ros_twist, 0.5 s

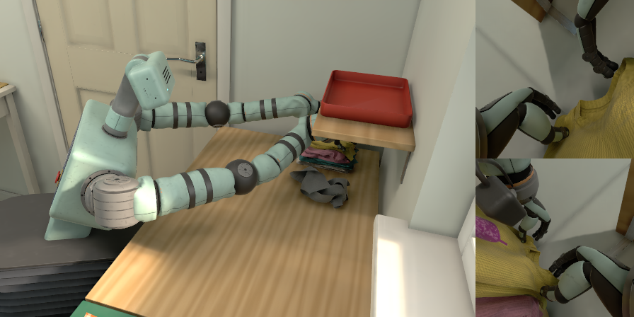R 869 51 101, 49 15 -86, 83 24 51, 26, tips 12 20 104, 18 59 105, 3 59 105. L 929 158 103, 59 -9 -80, -79 11 -60, 26, tips 13 -20 105, 18 -59 106, 3 -59 105. Base. Camera 279 -980 723, 18 84 -52, 98 -20 2

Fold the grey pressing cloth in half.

right_twist: {linear: {x: 0.018, y: -0.010, z: 0.015}, angular: {x: 0.01, y: -0.04, z: 0.00}}
right_gripper: {position: 0.030}
right_thumb: {thumb_x: 0.000, thumb_y: -0.002, thumb_z: 0.000}
right_index: {index_x: 0.000, index_y: 0.003, index_z: 0.000}
right_middle: {middle_x: 0.000, middle_y: 0.000, middle_z: 0.000}
left_twist: {linear: {x: 0.018, y: -0.010, z: 0.017}, angular: {x: -0.01, y: -0.11, z: 0.00}}
left_gripper: {position: 0.030}
left_thumb: {thumb_x: 0.000, thumb_y: 0.003, thumb_z: 0.000}
left_index: {index_x: 0.000, index_y: -0.005, index_z: 0.000}
left_middle: {middle_x: 0.000, middle_y: -0.004, middle_z: 0.000}
cmd_vel: {linear: {x: 0.000, y: 0.000}, angular: {z: 0.000}}
